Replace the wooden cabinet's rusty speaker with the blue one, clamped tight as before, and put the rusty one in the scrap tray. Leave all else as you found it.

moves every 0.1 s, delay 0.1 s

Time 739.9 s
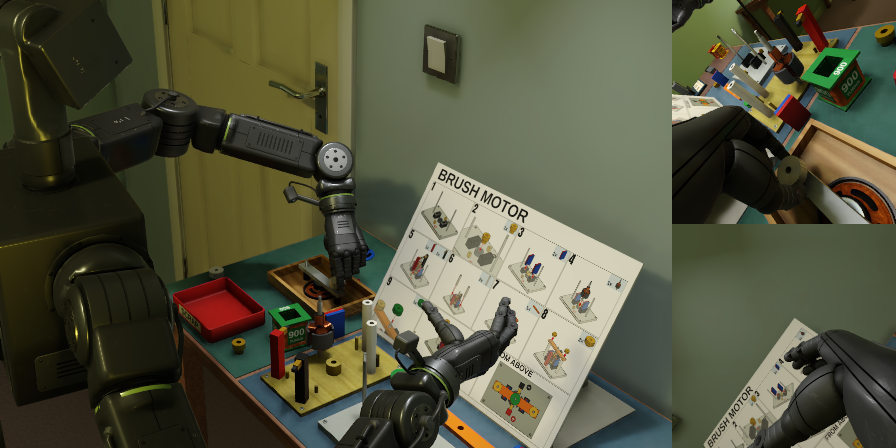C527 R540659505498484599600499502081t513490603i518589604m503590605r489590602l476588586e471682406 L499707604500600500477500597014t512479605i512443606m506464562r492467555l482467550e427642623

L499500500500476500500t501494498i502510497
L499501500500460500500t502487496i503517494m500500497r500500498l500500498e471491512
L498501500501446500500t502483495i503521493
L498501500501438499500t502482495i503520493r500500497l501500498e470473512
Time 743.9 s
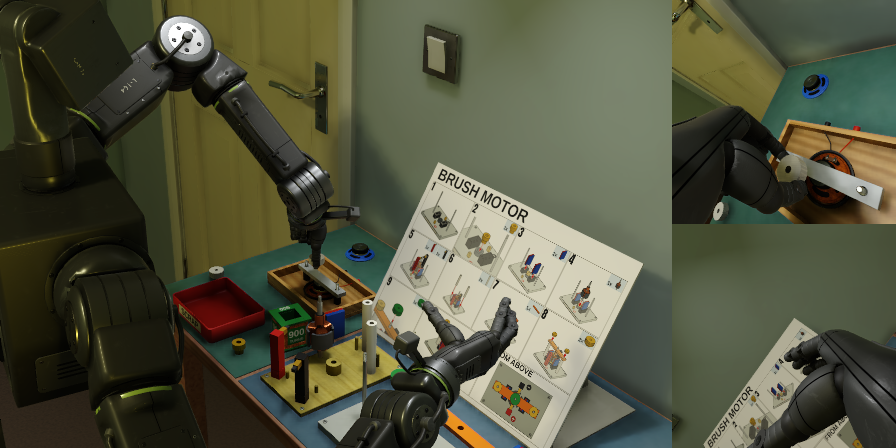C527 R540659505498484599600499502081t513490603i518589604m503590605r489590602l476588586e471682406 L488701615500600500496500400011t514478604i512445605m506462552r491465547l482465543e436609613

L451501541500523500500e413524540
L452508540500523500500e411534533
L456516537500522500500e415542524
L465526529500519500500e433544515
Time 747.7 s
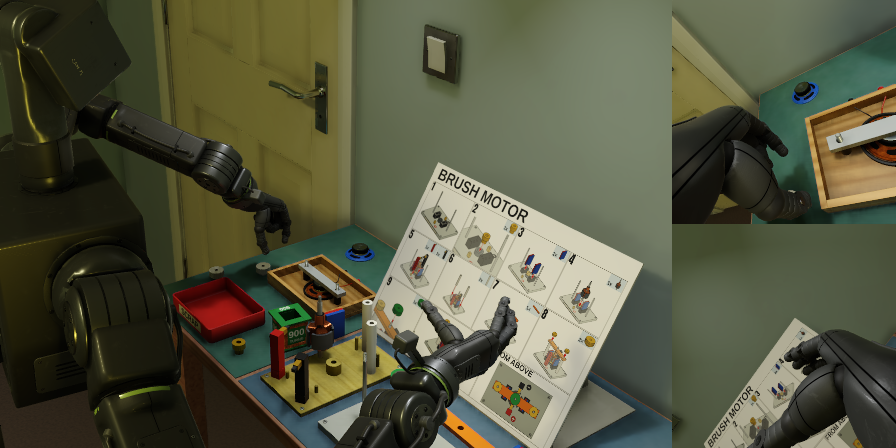C527 R540659505498484599600499502081t513490603i518589604m503590605r489590602l476588586e471682406 L472702629514598488438500422026t513487604i512434605m505464562r492466555l482467550e380635629

L535499472487516487500
L536501472487515488500
L535504472488514489500
L531508476490512491500
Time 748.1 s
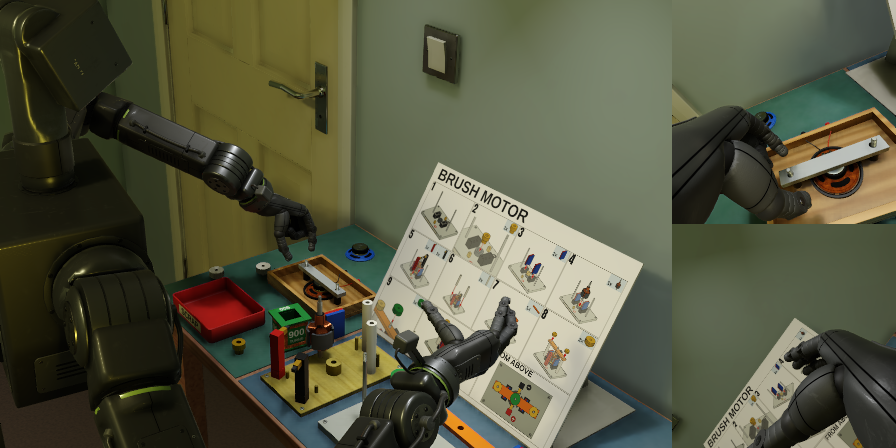C527 R540659505498484599600499502081t513490603i518589604m503590605r489590602l476588586e471682406 L484702620524593472425499434026t513487604i512434605m505464562r492466555l482467550e386636629

L523512481492509493500
L515512488494506496500
hold
L502504497
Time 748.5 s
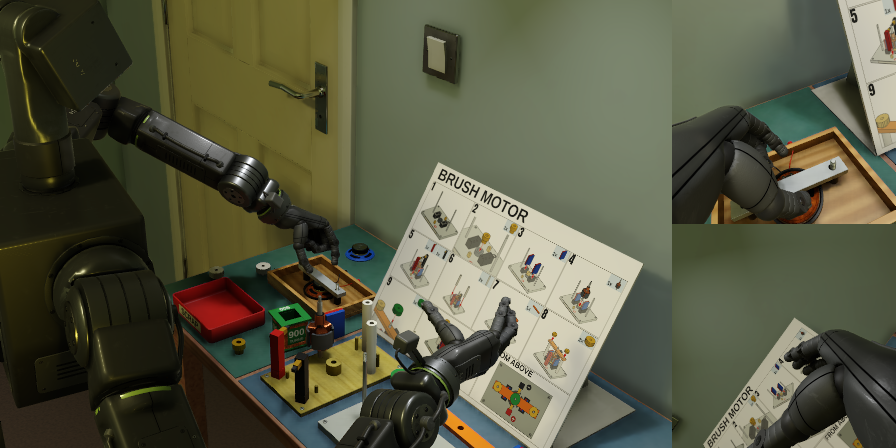C527 R540659505498484599600499502081t513490603i518589604m503590605r489590602l476588586e471682406 L493705613527588460418500443026t513487604i512434605m505464562r492466555l482467550e393637630

hold
L499500499500500499500
hold
hold
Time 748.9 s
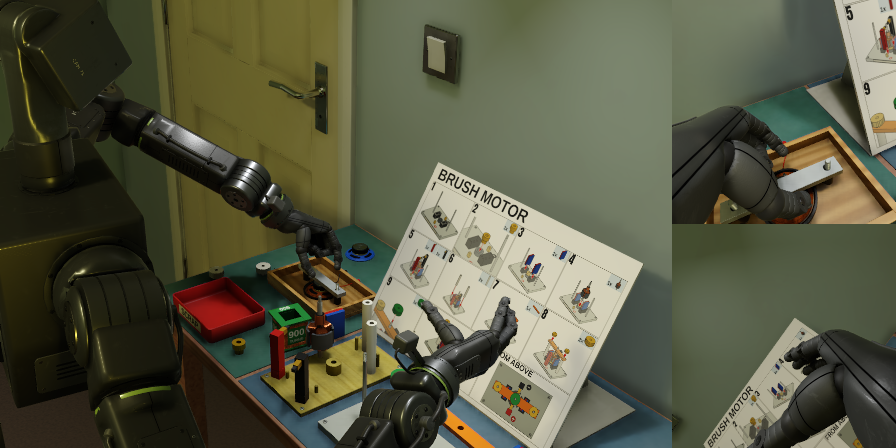C527 R540659505498484599600499502081t513490603i518589604m503590605r489590602l476588586e471682406 L494706613528587459417500444026t513487604i512434605m505464562r492466555l482467550e394638630

hold
L500505500
L500511501
L500515501e507502500
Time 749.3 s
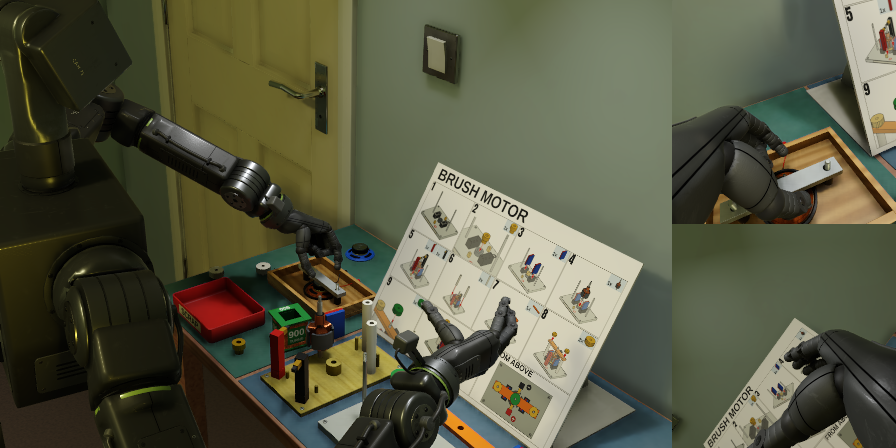C527 R540659505498484599600499502081t513490603i518589604m503590605r489590602l476588586e471682406 L494706613528587459417500444026t513487604i512434605m505464562r492466555l482467550e394638630

L499514500e506502500
L499511500e504502500
L499509499
hold
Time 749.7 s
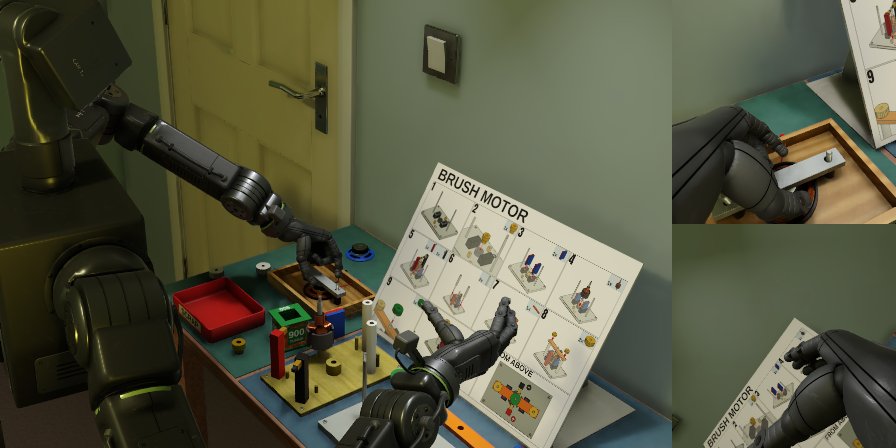C527 R540659505498484599600499502081t513490603i518589604m503590605r489590602l476588586e471682406 L494711613528587459417500444026t513487604i512434605m505464562r492466555l482467550e396639630

hold
hold
hold
L499499500t500495500i500506500
Lt500489500i500512500
